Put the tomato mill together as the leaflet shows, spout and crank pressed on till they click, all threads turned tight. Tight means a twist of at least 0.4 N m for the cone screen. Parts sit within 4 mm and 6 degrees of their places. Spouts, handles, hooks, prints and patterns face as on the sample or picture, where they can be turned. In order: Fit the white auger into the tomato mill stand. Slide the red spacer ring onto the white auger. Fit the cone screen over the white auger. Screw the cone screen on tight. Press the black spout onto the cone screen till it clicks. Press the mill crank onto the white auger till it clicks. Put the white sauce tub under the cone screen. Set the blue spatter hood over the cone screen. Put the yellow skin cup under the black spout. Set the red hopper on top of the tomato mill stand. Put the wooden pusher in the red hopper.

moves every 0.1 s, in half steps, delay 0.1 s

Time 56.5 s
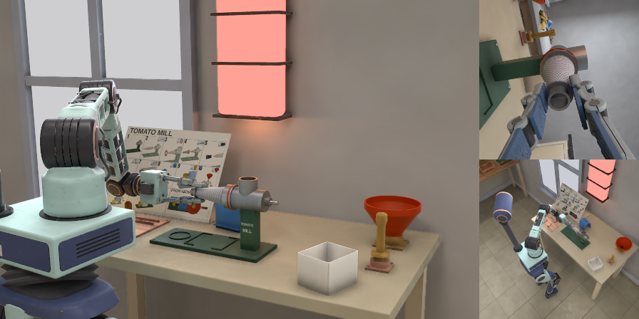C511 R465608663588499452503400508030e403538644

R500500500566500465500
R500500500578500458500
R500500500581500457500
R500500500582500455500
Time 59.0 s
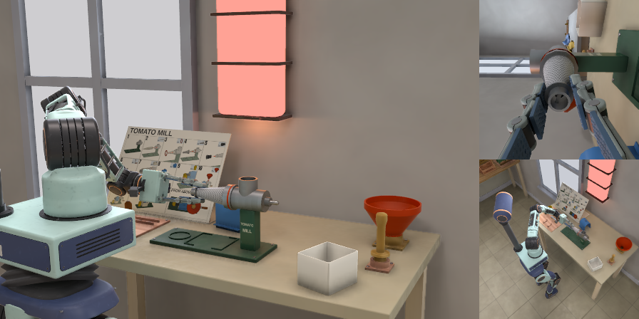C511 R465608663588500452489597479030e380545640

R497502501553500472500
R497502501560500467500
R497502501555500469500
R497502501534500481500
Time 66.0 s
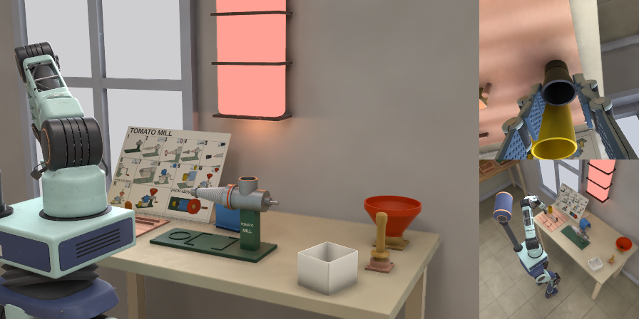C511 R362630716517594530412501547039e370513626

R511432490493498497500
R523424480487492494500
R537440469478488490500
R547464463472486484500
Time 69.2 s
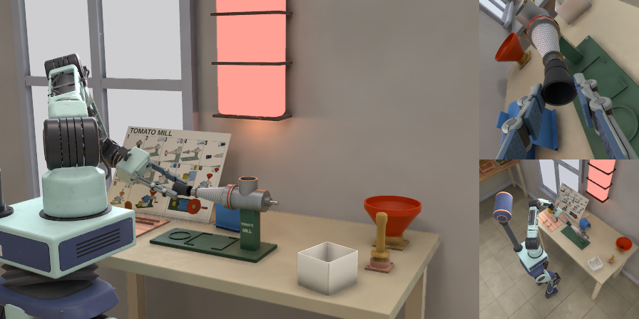C511 R450607673586535462449550430039e385522636

hold
hold
R505500498
R509500495
R510500494
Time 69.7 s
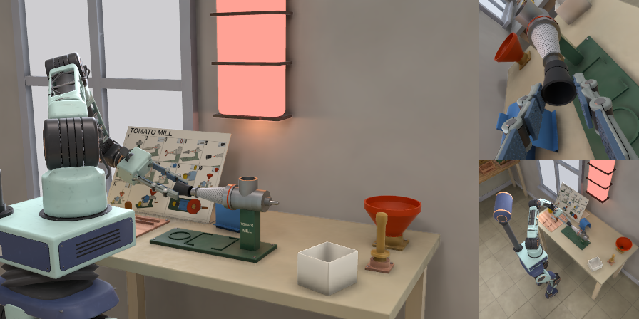C511 R450607673586535462448550430039e386521636

R507500495499498497500
R503502493497492496500
R501504494496488494500
R501502494496488494500
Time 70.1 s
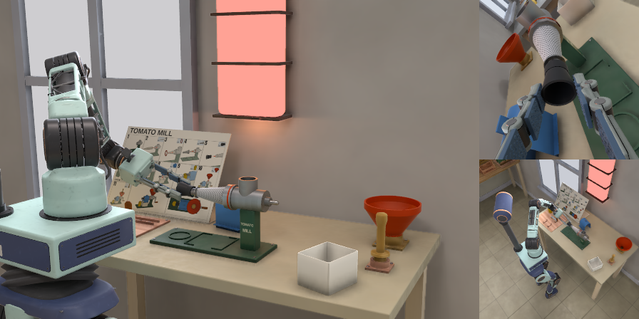C511 R452607671588533465452550428039e384520635

R500504496498488495500
R499502497
hold
hold
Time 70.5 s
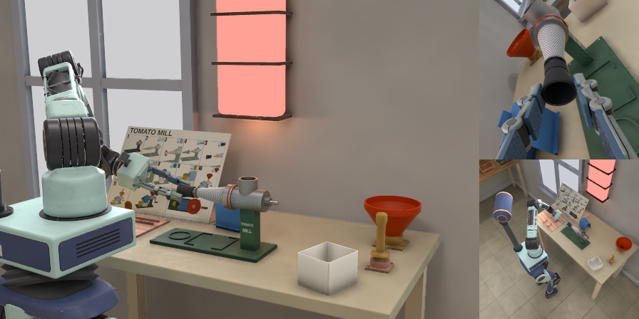C511 R452607670591529470459551424039e382520634

R500500500498500499500
hold
hold
R506500496
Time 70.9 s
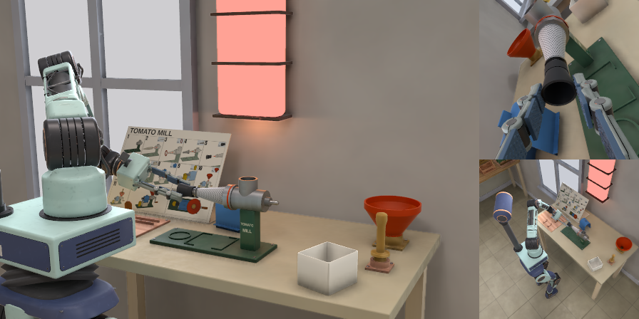C511 R452607670591529470459550424039e382520635

R512502493
R516502490
R518502491
R520502490
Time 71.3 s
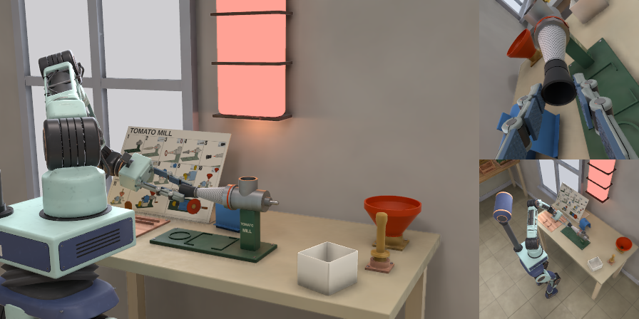C511 R453608670591529471459550424039e382520634

R526502488
R526504488
R523504489
R517504493
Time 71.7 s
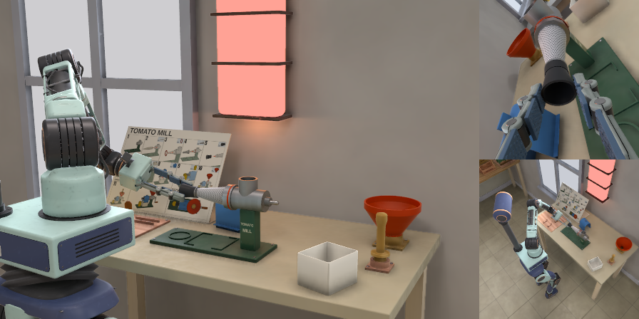C511 R454607669591529471459550424039e382519634

R509502495
R503502499
R497500501
R495500502
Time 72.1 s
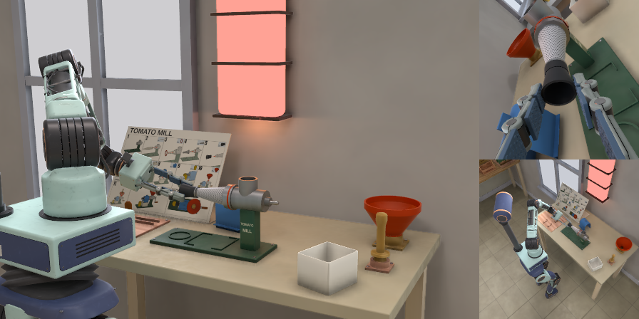C511 R454607669591529470459550424039e382520634

hold
hold
R496500500500500500520
hold
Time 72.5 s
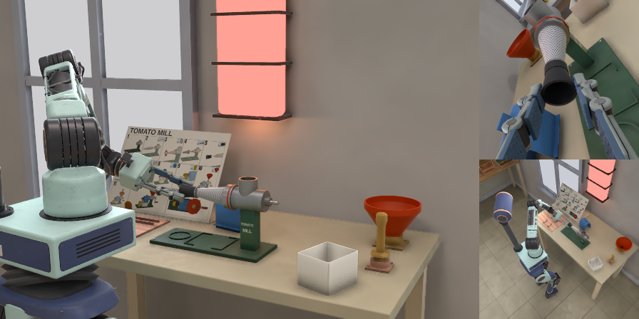C511 R454607669591529471459550424040e382519634

hold
R499500502
hold
hold
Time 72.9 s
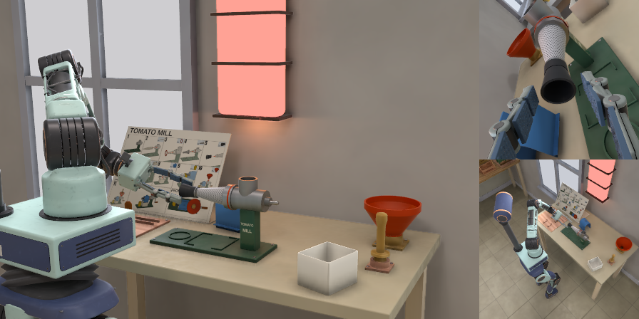C511 R453607670591529470459550424059e382520634

R489498504
R470494512
R444492524500498504500
R422492538500496513500
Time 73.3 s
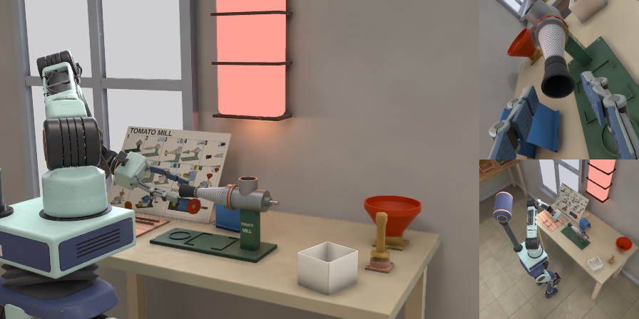C511 R446606672591531471459550424059e380520634

R414496545499494524478
R416500546498494532500
R418504545498492537500
R421508544497490539500
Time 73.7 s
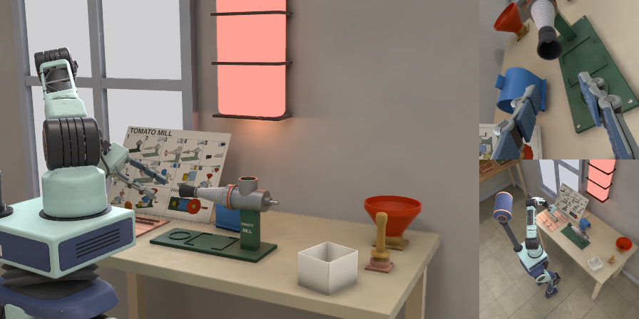C511 R428606682583550475453539421040e380516632

R422510542497490539500
R422514542500492538500
R422516542500492538500
R424520543500490538500
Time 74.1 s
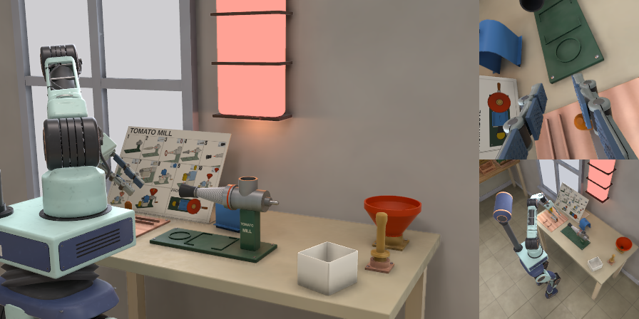C511 R410609691567571479449523417037e384515633

R425526541499490539500
R428532539497492539500
R431540538497492539500
R434550535500492538500
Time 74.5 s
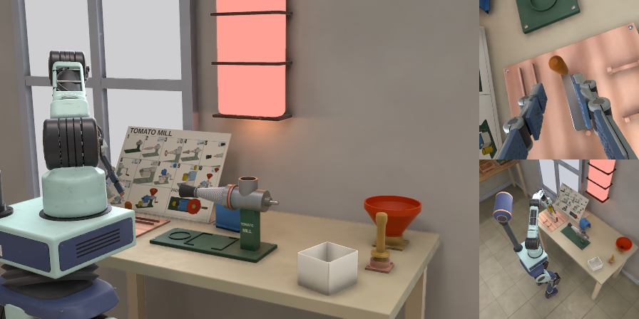C511 R394616700546587481451507413037e388521637

R449554527501492530500
R475554515500494518500
R493542505500498509500
R499520502
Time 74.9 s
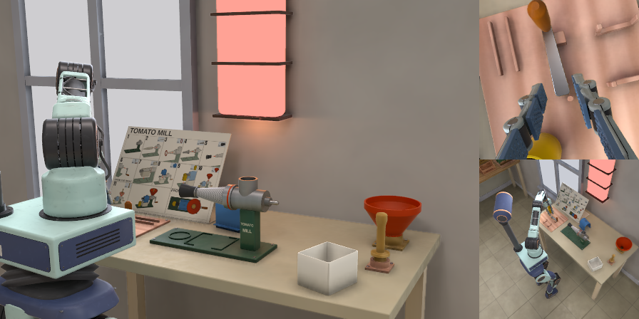C511 R387626704533593482454499411037e390527639

hold
hold
hold
R504520497
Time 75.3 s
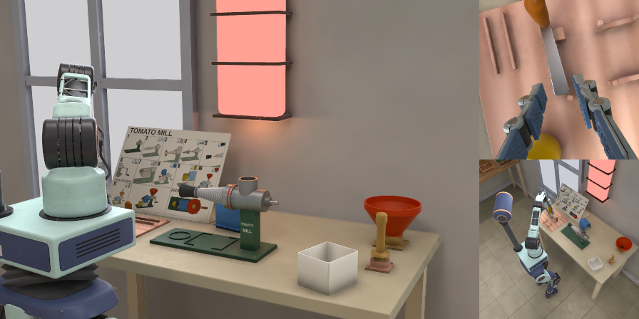C511 R387627704532593483454500411037e390527640

R506538496
R508546497
R508542497
R504528495
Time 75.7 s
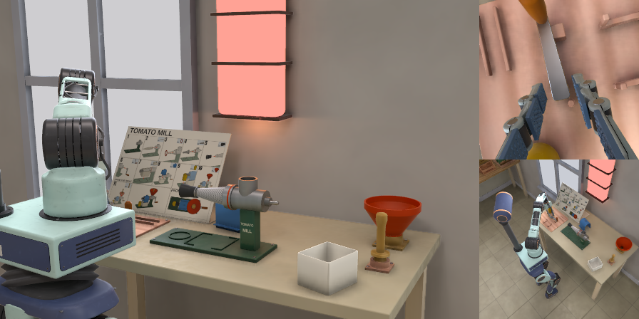C511 R389636703533593482454500411037e390532641

R503512499
hold
hold
R500500500502500501463
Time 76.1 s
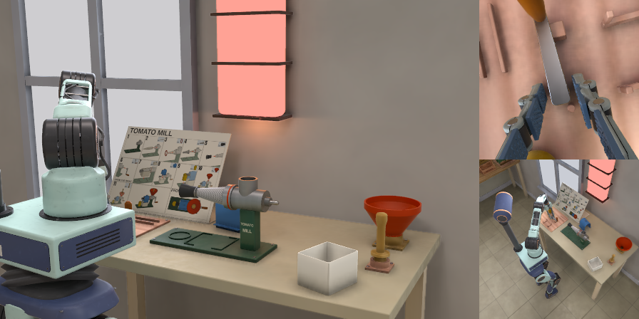C511 R389637703533593483454500411037e390532641

hold
R500500500500500500500
hold
hold
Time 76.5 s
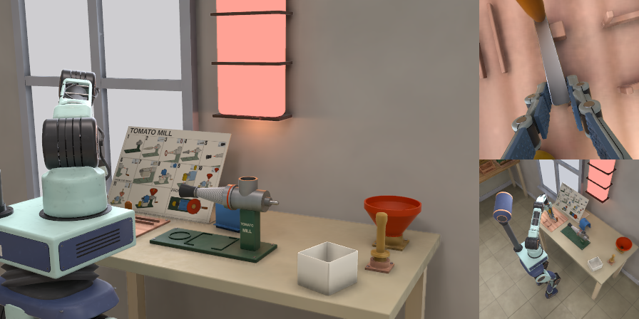C511 R389637703532593483454500411022e391532641

hold
hold
hold
R500480500
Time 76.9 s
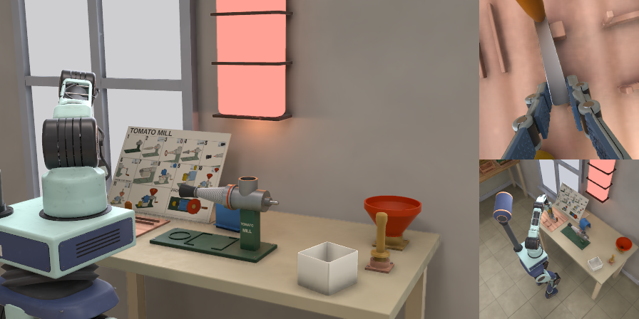C511 R389637703532593483454500411022e391532641

R501458498
R507432486502500505500
R515424469506500512500
R527436449510500520500
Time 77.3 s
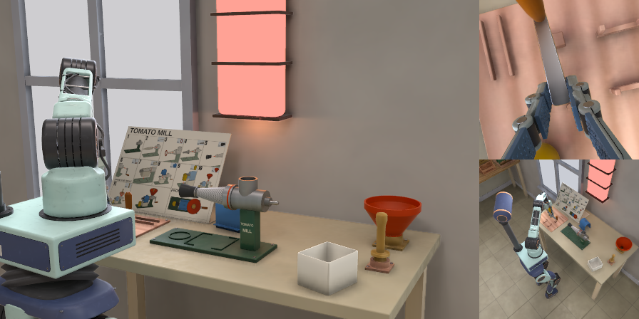C511 R390627701530594485454500411022e392524639

R535464428512500526500
R540480417514502531500
R542484414515502534500
R542486414514500531500
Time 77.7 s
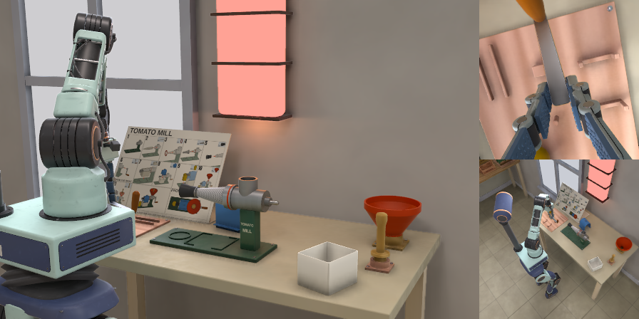C511 R399619684507600498453501412022e411492621

R542486414514500531500
R541486415514500531500
R542484414515500534500e592460416
R540486417513500533500e585472417
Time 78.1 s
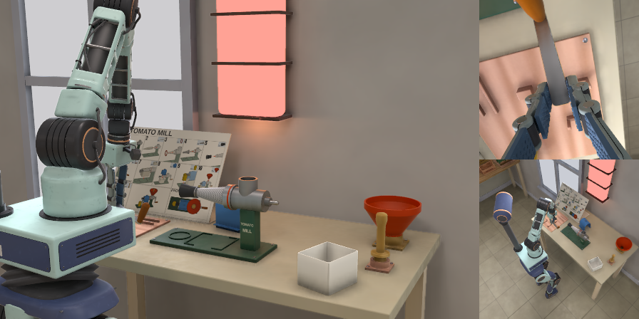C511 R407616668486599509453501412022e425482608

R539488419514500531500e581482419
R530490437510498525500e570494434
R522492455507498519500
R512496475
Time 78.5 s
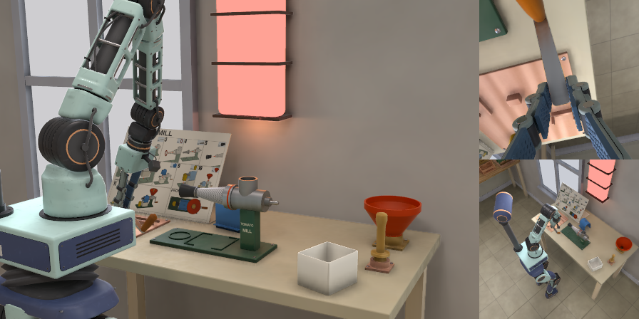C511 R414613652466592519453501412022e442477590

R504500491501500503500
hold
hold
hold
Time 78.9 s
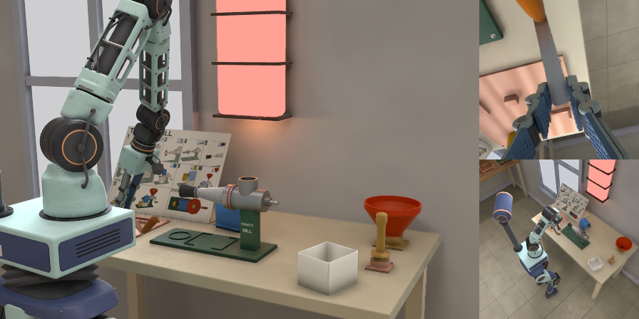C511 R415613650464591519453500412022e447478586

hold
B500499500
B501496500
B501492500
B501487500
B501483500
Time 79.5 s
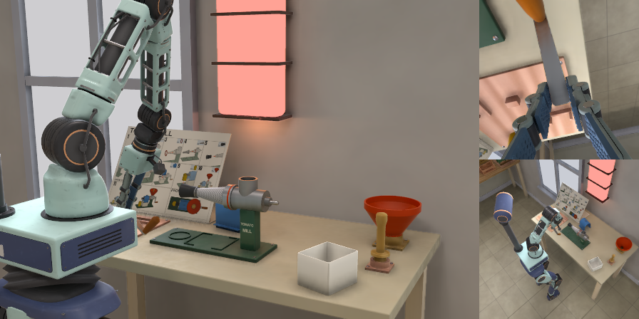C511 R417613649464591519453500412022e450478585

B501479500
B502476500
B502472500
B502469500
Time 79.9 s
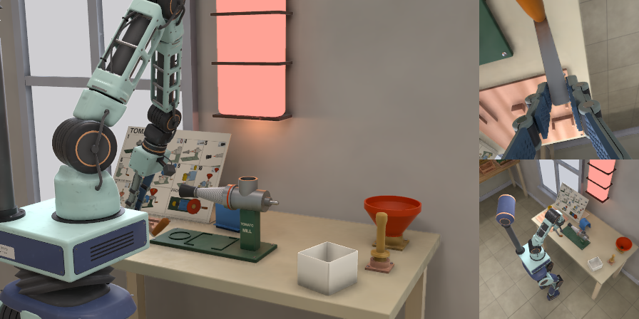C511 R426613645464591519453500412022e459478580

B502467500
B502466499
B503464499
B503463500
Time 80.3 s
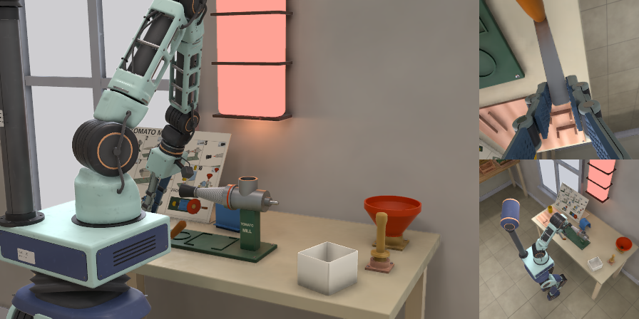C511 R439613637464591519453500412022e472478573

B503462500
B503462500
B502464500
B502465500
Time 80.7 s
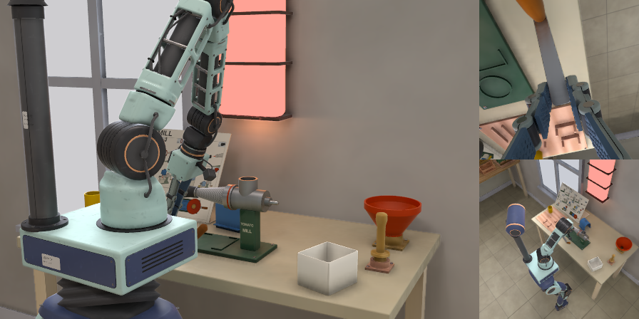C511 R452613630464591519453500412022e483478567

B502467500
B503468500
B502471500
B502475500
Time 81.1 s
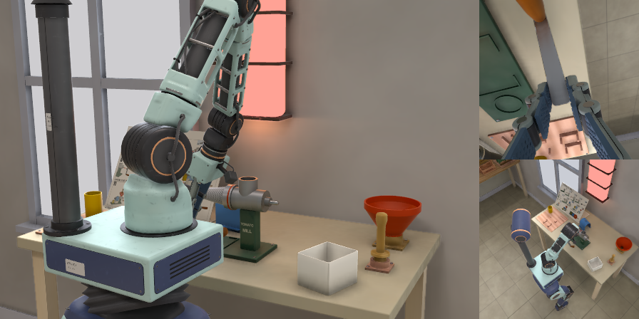C511 R466613622464591519453500412022e499478558

B502478500
B501482500
B501486500
B501491500
